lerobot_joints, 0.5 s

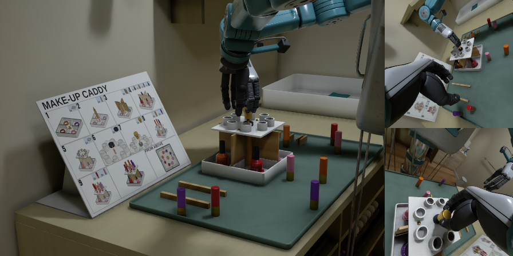R joints 70 0 -80 39 106 -86 -101, 456 0 187, -2 1 -100, -71 71 2, 22, tips 15 27 124, 24 64 125, 7 65 125. L joints 105 80 -125 130 69 -35 12, 357 260 259, 0 0 -100, -71 71 0, 42, tips 15 -18 124, 23 -75 126, 6 -75 125. Torso joints 468. Base. Camera -208 1301 562, 52 -80 -28, -84 -54 -2
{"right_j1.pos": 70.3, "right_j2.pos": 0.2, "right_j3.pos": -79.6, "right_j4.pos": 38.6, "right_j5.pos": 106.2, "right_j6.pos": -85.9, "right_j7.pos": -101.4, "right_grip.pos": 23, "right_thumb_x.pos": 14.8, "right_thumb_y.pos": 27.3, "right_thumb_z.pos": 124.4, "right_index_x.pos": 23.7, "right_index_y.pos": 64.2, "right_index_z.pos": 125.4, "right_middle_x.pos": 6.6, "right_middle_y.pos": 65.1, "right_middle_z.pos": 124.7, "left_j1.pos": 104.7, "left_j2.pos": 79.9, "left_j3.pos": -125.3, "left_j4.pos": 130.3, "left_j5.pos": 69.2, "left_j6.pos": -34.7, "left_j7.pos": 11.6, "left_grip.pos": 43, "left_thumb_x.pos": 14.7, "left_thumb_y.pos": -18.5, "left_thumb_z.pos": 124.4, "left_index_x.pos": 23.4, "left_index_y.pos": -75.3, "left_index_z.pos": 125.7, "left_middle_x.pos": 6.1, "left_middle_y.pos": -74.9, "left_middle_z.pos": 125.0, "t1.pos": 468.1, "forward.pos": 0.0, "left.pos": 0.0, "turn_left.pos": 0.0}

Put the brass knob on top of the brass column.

{"right_j1.pos": 69.7, "right_j2.pos": -0.2, "right_j3.pos": -79.5, "right_j4.pos": 37.6, "right_j5.pos": 105.8, "right_j6.pos": -85.3, "right_j7.pos": -101.8, "right_grip.pos": 7, "right_thumb_x.pos": 16.8, "right_thumb_y.pos": 42.8, "right_thumb_z.pos": 120.4, "right_index_x.pos": 22.7, "right_index_y.pos": 55.2, "right_index_z.pos": 123.4, "right_middle_x.pos": 5.6, "right_middle_y.pos": 58.6, "right_middle_z.pos": 122.7, "left_j1.pos": 104.7, "left_j2.pos": 79.9, "left_j3.pos": -125.3, "left_j4.pos": 130.3, "left_j5.pos": 69.2, "left_j6.pos": -34.7, "left_j7.pos": 11.6, "left_grip.pos": 43, "left_thumb_x.pos": 14.7, "left_thumb_y.pos": -18.6, "left_thumb_z.pos": 124.4, "left_index_x.pos": 23.4, "left_index_y.pos": -75.4, "left_index_z.pos": 125.7, "left_middle_x.pos": 6.1, "left_middle_y.pos": -75.0, "left_middle_z.pos": 124.9, "t1.pos": 468.1, "forward.pos": 0.0, "left.pos": 0.0, "turn_left.pos": 0.0}
